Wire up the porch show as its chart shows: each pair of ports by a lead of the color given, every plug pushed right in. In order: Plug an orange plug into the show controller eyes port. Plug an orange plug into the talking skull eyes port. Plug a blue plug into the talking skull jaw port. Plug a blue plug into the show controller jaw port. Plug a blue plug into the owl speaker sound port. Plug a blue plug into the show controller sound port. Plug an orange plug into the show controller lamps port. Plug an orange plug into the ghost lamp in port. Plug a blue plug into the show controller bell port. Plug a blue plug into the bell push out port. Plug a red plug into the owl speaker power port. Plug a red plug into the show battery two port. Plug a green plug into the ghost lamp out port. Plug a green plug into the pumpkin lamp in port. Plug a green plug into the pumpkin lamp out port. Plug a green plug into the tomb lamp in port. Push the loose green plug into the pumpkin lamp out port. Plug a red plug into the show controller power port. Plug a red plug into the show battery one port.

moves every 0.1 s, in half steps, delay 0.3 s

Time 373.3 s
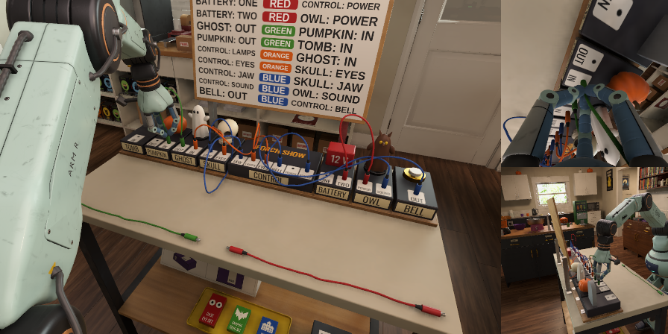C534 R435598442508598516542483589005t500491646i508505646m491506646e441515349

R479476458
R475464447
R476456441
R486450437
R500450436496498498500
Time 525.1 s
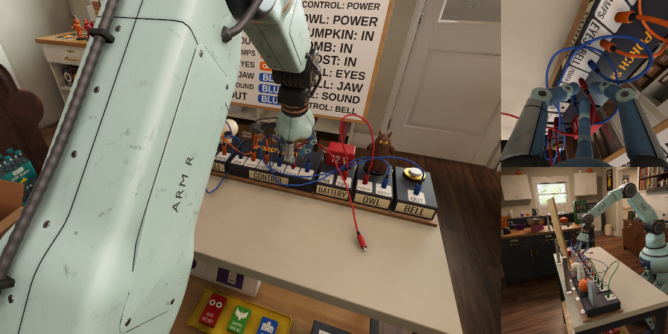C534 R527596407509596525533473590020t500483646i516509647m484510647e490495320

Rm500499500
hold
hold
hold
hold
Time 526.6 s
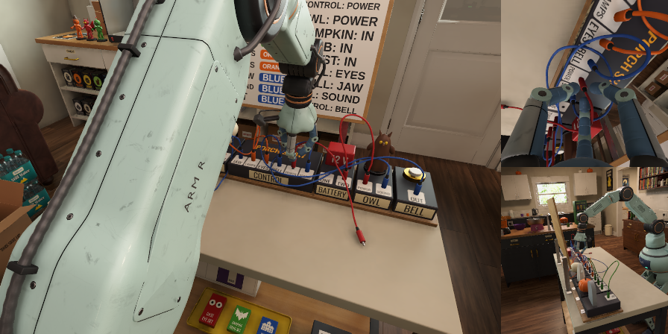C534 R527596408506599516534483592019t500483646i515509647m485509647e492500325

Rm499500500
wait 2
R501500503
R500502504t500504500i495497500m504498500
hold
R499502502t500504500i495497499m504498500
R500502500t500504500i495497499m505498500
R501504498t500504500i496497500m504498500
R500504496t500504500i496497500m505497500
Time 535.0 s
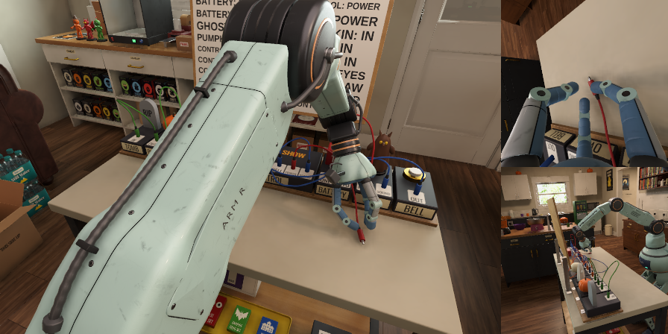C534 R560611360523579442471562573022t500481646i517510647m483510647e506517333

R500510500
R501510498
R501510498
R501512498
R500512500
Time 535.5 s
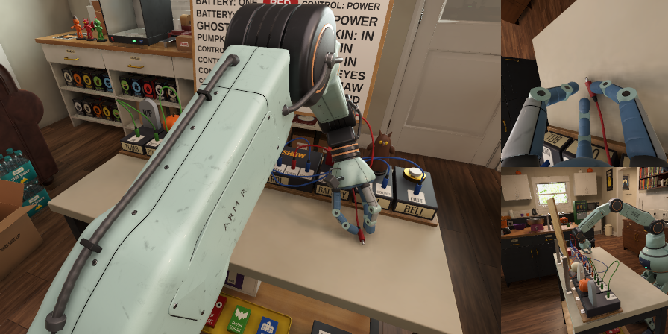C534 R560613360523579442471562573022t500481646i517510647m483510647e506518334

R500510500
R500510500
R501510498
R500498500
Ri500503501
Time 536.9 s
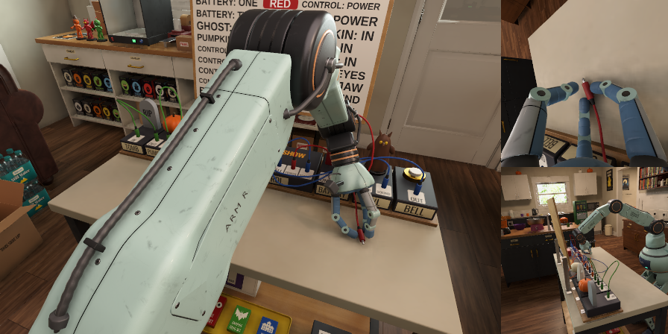C534 R560616359523579442471562573022t500481646i516509646m484509647e507520334

Rt500504498i487496493m512495493
Rt500501500i488498494m510497495
R500502500t500505497i482495489m516494490
R500504500t500507496i481494488m518493489
R500506500
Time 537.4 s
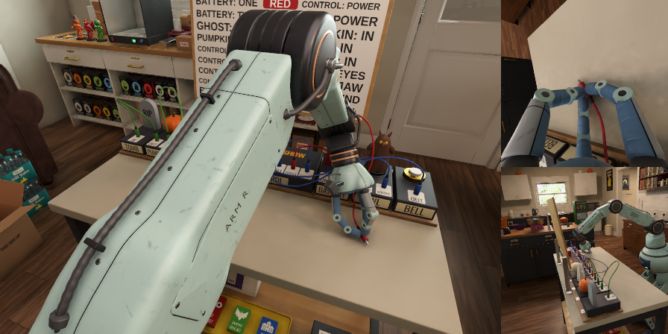C534 R560616359523579442471562573005t500492641i512503643m490503643e507520334

R500506500t500506497i481494489
hold
R501506498i481495489
Rm518494489
hold
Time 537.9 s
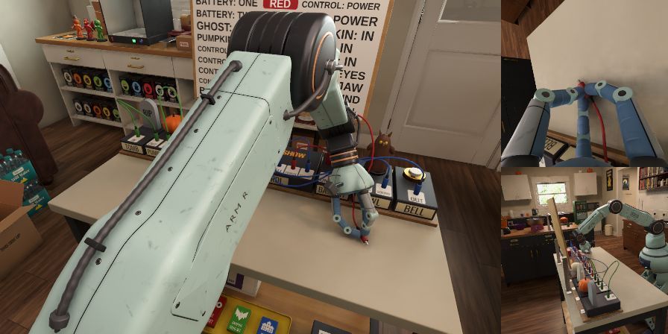C534 R560617360523578442471562573004t500492641i512502643m490503643e507520334

hold
R501498498502500501500t500504498i486496493m513496493
R501490498t500492504i500504502m499503502
Rt500499501i491499497m508498497
R500498500t500507497i482494490m517493490
R500504500t500512494i479491487m520491487
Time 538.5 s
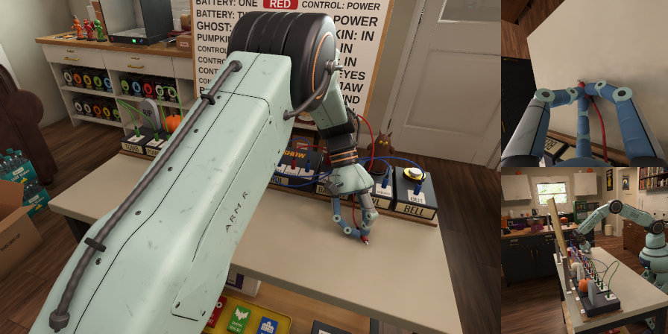C534 R560617359523579443471562573004t500492641i512502643m490503643e507520334

R500506500i480493487
Rt500507496
R500502500i482495488
hold
hold
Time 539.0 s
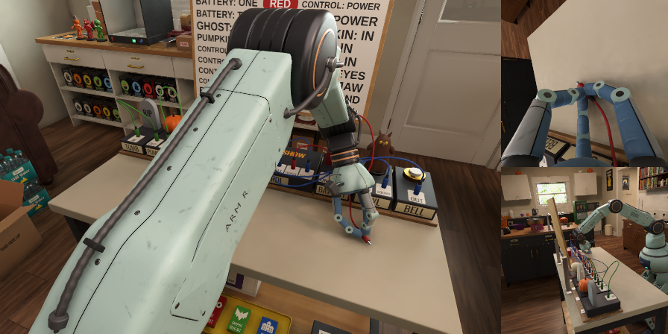C534 R560617359522579443471561573001t500495641i510501643m490502643e507520334

R497480501506502496500
R497458503515504491500
R495444502530506487500i481496488
R494440499541510481500
R494440499546514479500
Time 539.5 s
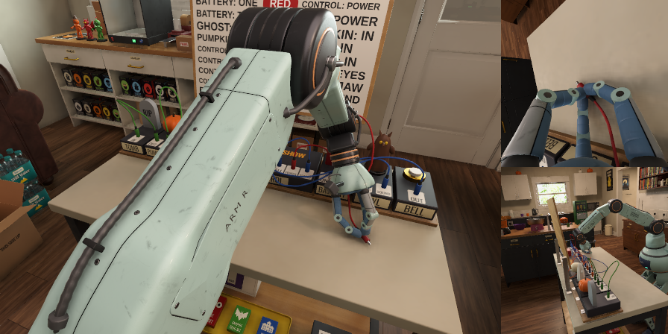C534 R560615359523580444472561575001t500495641i510501643m490502643e506518333

R496442500548516480500
R496442500548516484500i481496489
R494442499550516487500
R491444505551516488500
R485448509551516489500
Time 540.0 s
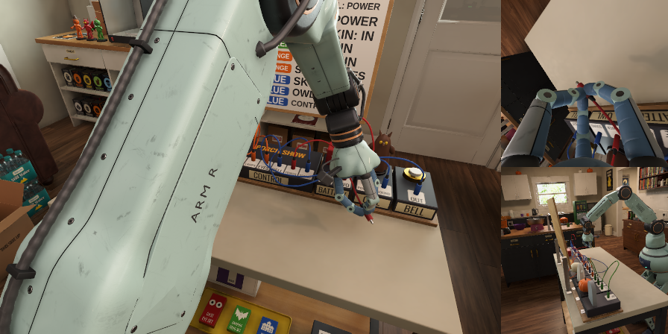C534 R559600361534590473489532594001t500495641i510501643m490502643e498496317

R478454516551514494500
R469462526551510498500
R461474533553510504500
R456486540553510508500i481497488
R456494544552508512500
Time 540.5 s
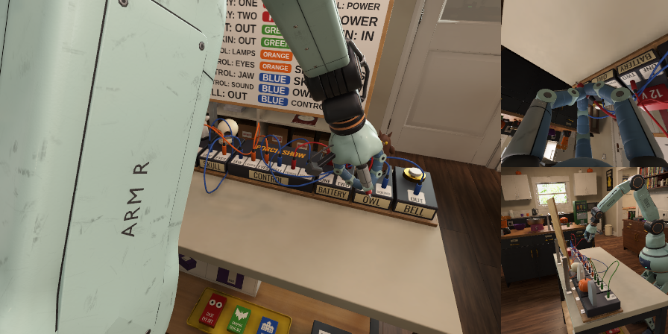C534 R555586364544589511505485599001t500495641i510501644m490502643e487481298

R458500547550508515500
R467512551548510521500
R477528553544510524500
R492546553532508521500
R505554553520504513500
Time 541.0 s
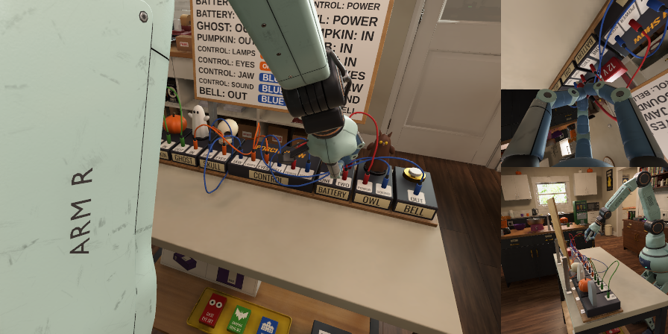C534 R544581376540578549517441579001t500495641i510501644m490502643e481477291

R514554548508502506500
R514550537
R512540527
R510530517
R505516509
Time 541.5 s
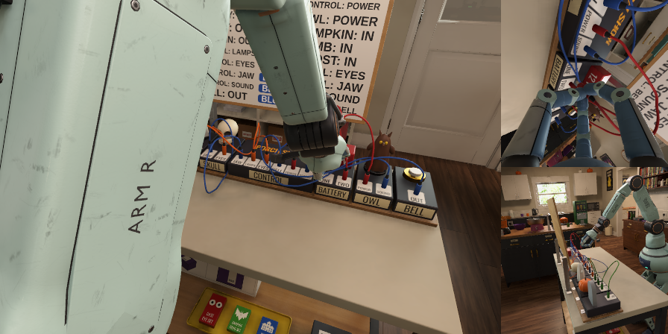C534 R543591390534568565532427560001t500495641i510501643m490502643e489484303

hold
hold
hold
hold
hold
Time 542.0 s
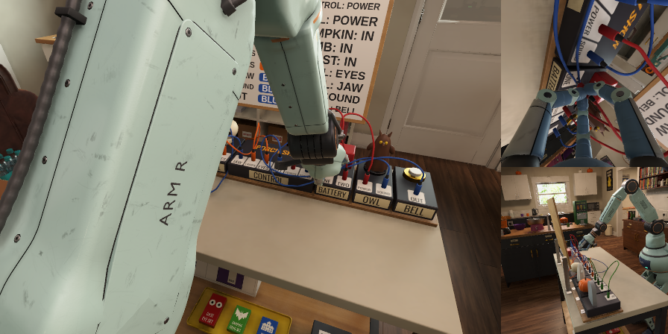C534 R545598395534568565532427560001t500495641i510501643m490502643e493488309

hold
R500490500i480497489
R500482500
R503482503
R504486511i480497488
R505494518502500501500
R507502518
R505510513
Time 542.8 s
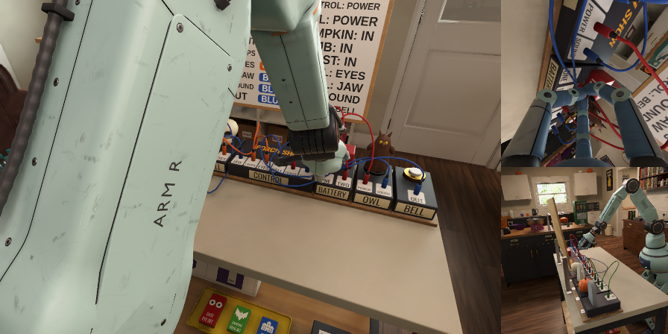C534 R546595395534568565531427560001t500495641i510502644m490502643e492487308

R504518506
R501522503501500498500
R500520500
R500510500
R500504500
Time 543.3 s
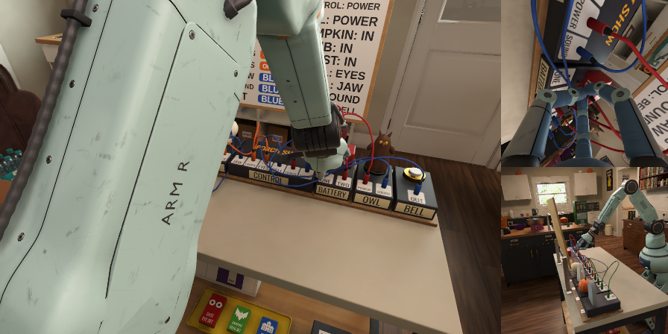C534 R547597399533568565532427560001t500495641i510502644m490502643e493489310

hold
hold
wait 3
R499502497
R498504495498500499500
R500504496496500498500
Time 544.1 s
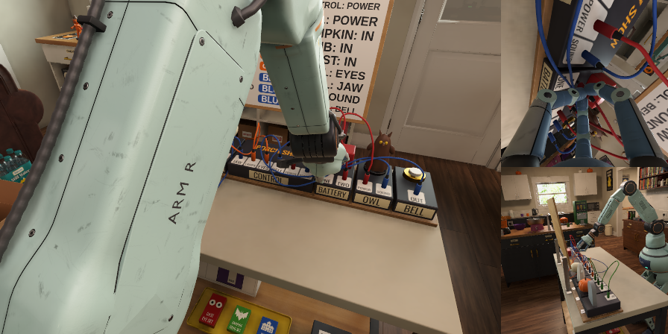C534 R547599399534567566531426560001t500495641i510502644m490502643e494490312

R500504496
R501506498498500499500
R504506502
R504506502
R502506501
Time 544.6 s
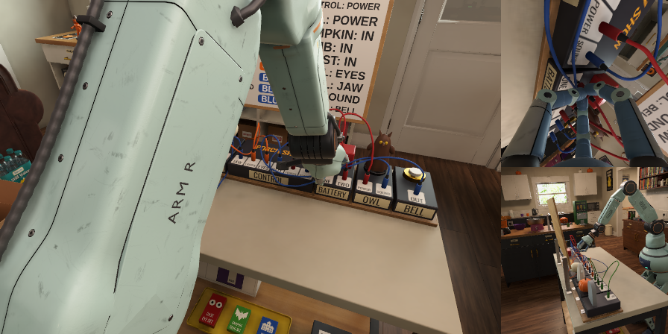C534 R547600398534568565531427561001t500495641i510502644m490502643e494490312

R500506500i482494488
R498506499i482493488
R498506499t500507496i480492487m520492487
R500508500
hold
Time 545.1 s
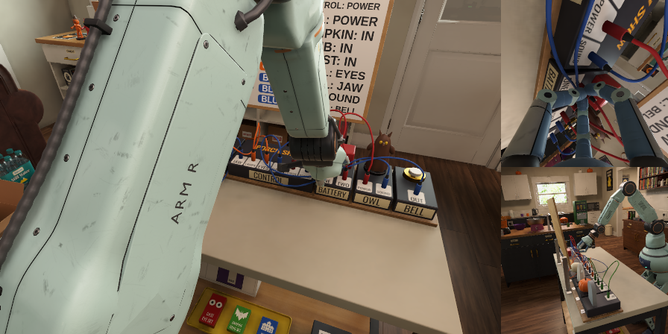C534 R547601398535568564530427561001t500495641i510502644m490502643e495491313

hold
hold
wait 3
R499506497t500510494i476490483m524489483
R499508497t500511494i475490482m525488482
R499508497t500511493i474489481
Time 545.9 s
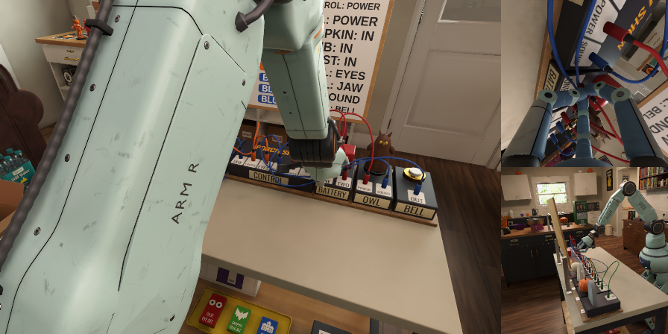C534 R547602398535568565530427561000t500496641i510502644m490503644e495491313

R498510499m526488481
Rt500511493
R500510500
hold
hold
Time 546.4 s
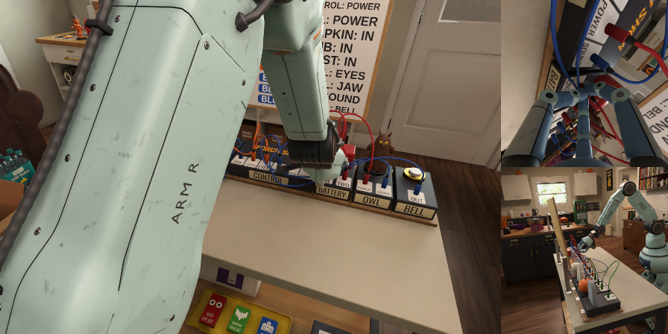C534 R547602398535568565530427561000t500497640i510502644m491503644e495491313

hold
R501504498t500508495i476490483m524488483
R501500498t500499500i486496492m513494492
R502498501t500489504i499503500m500502500
R502498501498500499500t500486505i504506502m495505502
R501492503484500502500t500489505i505507503m494507503
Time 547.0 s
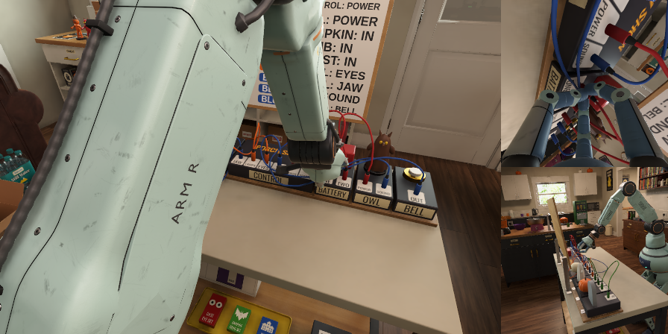C534 R547602397535568565530427561000t500497641i510502644m491503644e495491313

R502486505470502504500i505506503m494506503
R505484504467502505500t500497502i502502501m498502501
R500484504467500510500
R500484504469498515500
R502484505469498517500m501499500
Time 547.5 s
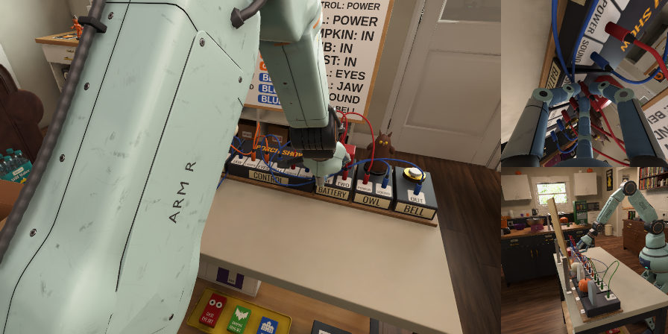C534 R547601398534576556532435569018t500484646i515509647m485509647e494491312

R504486506468498519500
R505490509471496522500
R506492511475494522500
R508494512478494521500
R505496509485496513500
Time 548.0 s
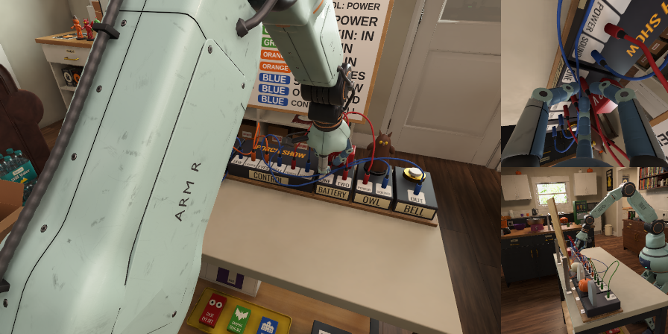C534 R547597398522592531538462585019t500482647i515509647m485508647e495493316

Rm500501500
R500500500499500502500t500501499m500501499
hold
Rm499501500
hold
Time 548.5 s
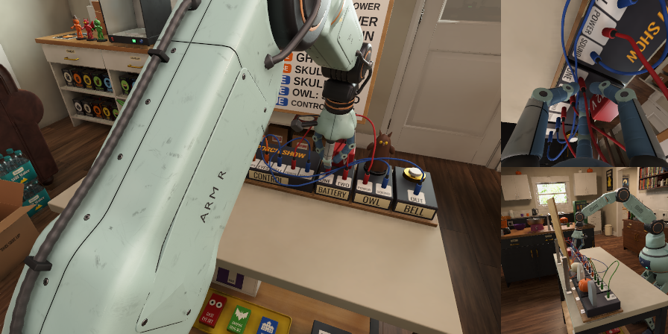C534 R548596400507598517538482591018t500482647i515509647m486508647e500501322

hold
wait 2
R502502501
R504502502t500504501i495497500m503498501
R504502502t500504500
Rt500505500i495497500m504497500
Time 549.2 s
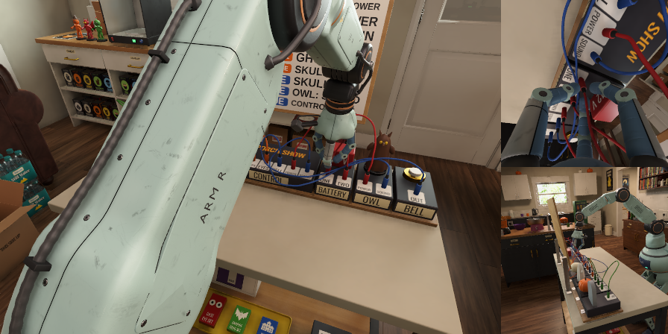C534 R548596400506598517538482591018t500483646i515509647m485508646e501501322

R500504500t500506500i495497500m505497500
R499504497i495497500m505497500
R499504497t500505500i495497500m505497500
R499504497t500502499i497498498m503498498
R497508497t500507497i492495495m509495495
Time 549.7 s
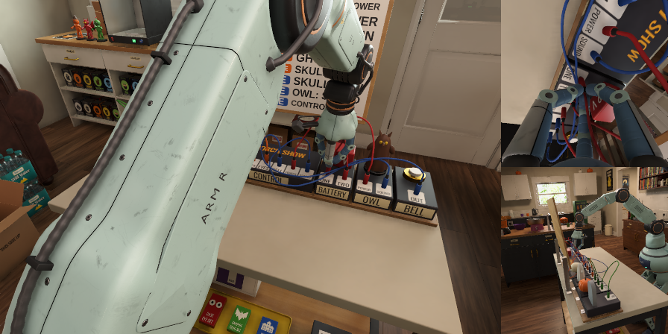C534 R549596400506598516538482591005t500490647i509505647m490506647e501502323

R497514497t500510495i487492492m513492492
R496516498t500511495i486491492m514492492
R496520498
R499524497i486492492
R499526497
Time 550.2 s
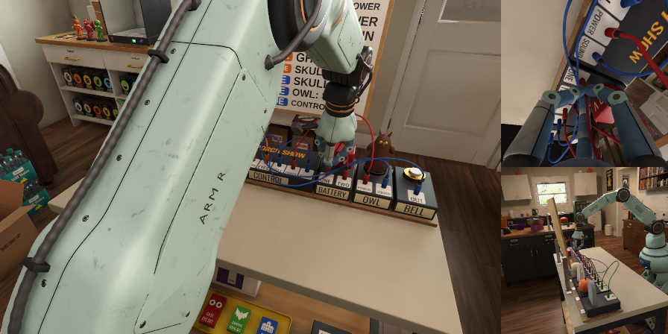C534 R548597399507598517538482591002t500493647i508505647m492505647e501501322

R499524497
R499526497
R499526497
R499526497
hold
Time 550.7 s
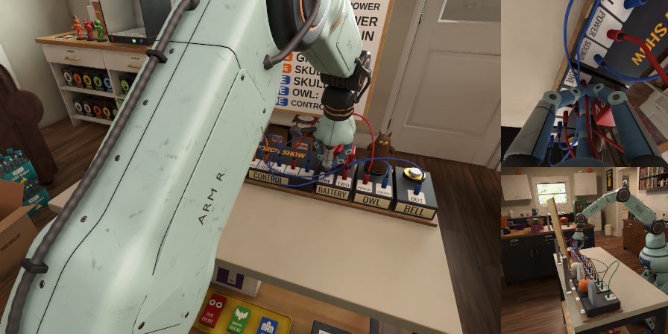C534 R548599399507598518538481590001t500494647i508505647m492506647e501501322

hold
R501518498t500506496i488492492m512491493
R501510498t500498498i496497496m504496497
R501504498t500490500i505502498m495501499
R499498497t500488501i508504500m491503500
R496492489t500490501i508505500m491503500
R493484482i506503501m492503501
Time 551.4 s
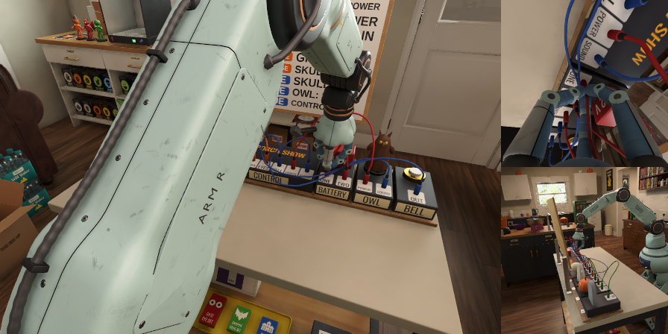C534 R548599399507598517538482591003t500492645i509505647m492506646e501501322

R489480471i502501500
R482476457m498501500
R478466445m501500500
R476452439
R480432447501504498500m502499500
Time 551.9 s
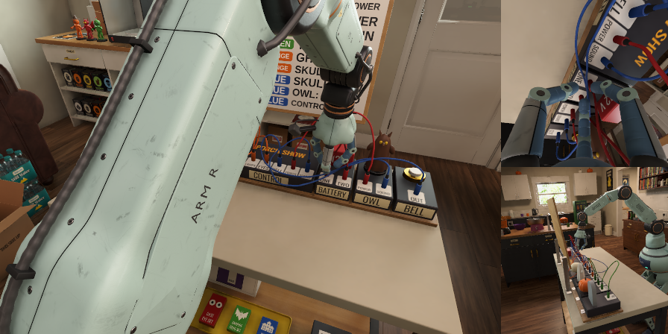C534 R546595393507598517538482591024t500481646i517510646m482510646e499497319

R487412455503506497500
R489402456505508498500m501500500
R489410456505508498500
R486446457505508498500
R484482456506508496500
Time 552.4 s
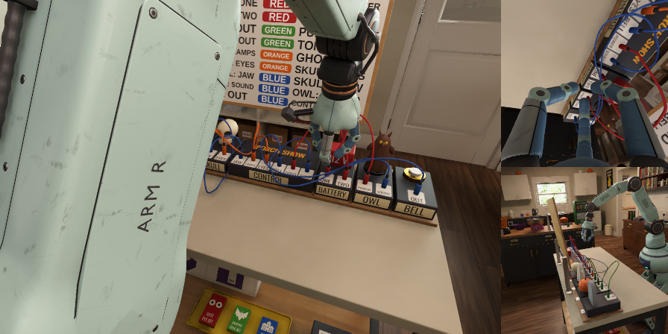C534 R540577379509598519541479589023t500481646i517510646m483509646e490484303

R484498456506508496500
R483500455505508498500
R482500453505508498500
R482500453506508496500
R480502452506508496500
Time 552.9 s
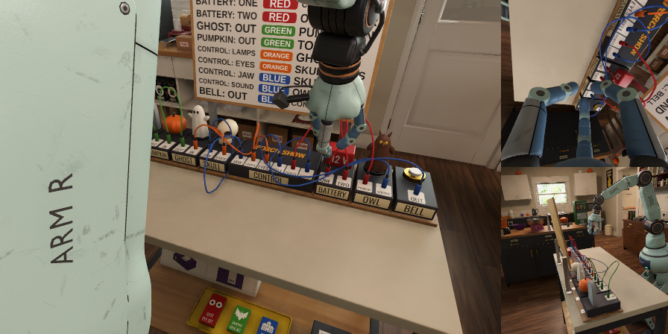C534 R536567367514596525547472584022t500481646i517510646m484510646e480476288

R480500456505508498500
R488500473
R496500489500502500500
R500502500
hold
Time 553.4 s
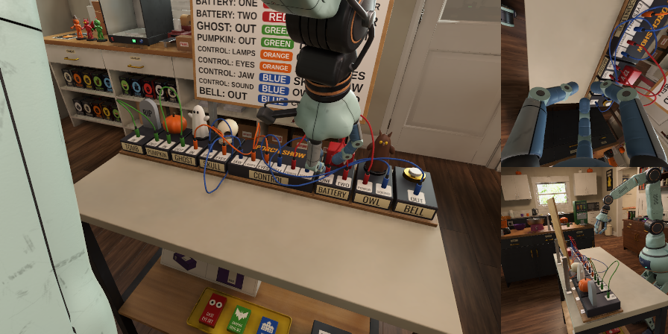C534 R531567355518594529552465578022t500481646i517510646m484510646e471472276

hold
hold
hold
hold
hold
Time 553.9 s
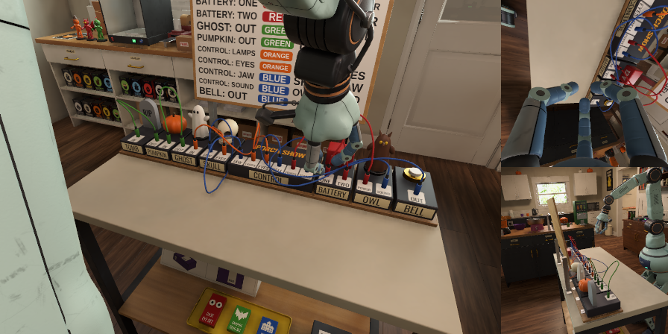C534 R531567355518594529552466578022t500481646i517510646m484510646e471472275

hold
hold
hold
hold
hold
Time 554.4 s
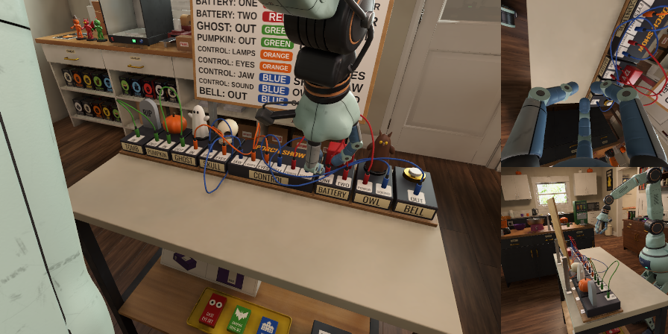C534 R531567355518594529552466578022t500481646i517510646m484510646e471472275

done
